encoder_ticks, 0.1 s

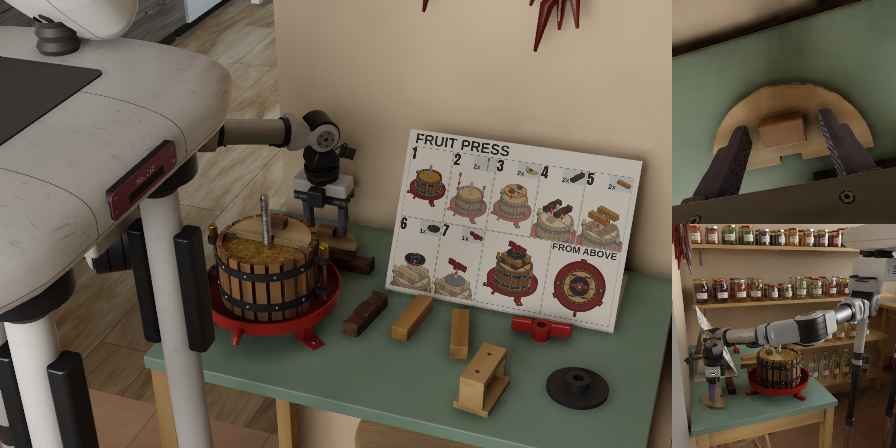R joints -33 86 101 79 95 75 135, 848 -63 30, 9 0 -100, -4 -100 0, 60. Torso joints 635. Base. Camera -825 -750 1113, 80 32 -51, 36 -93 -3
1669,3030,3199,2946,3130,2898,3586,60,635,0,0,2048

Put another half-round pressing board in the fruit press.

1668,3029,3200,2948,3132,2895,3584,20,636,0,0,2048
